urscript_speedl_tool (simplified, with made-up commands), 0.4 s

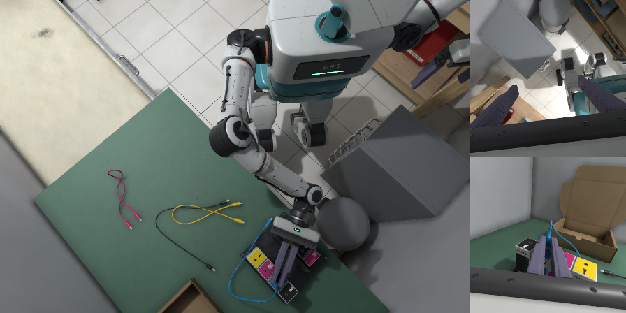R 121 925 -115, -36 15 -92, -93 2 37, 11. L 582 792 432, 0 100 0, -99 0 -13, 128. Base. Camera 1038, 0 97 25, 100 0 0

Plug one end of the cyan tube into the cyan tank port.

right: speedl(in_tool([0.001, 0.002, 0.000, 0.00, -0.01, -0.01]), a=5)
right: rq_move(247)
left: speedl(in_tool([0.000, 0.000, 0.000, 0.00, 0.00, 0.00]), a=5)
left: rq_move(0)
set_base([0.000, 0.000, 0.000])
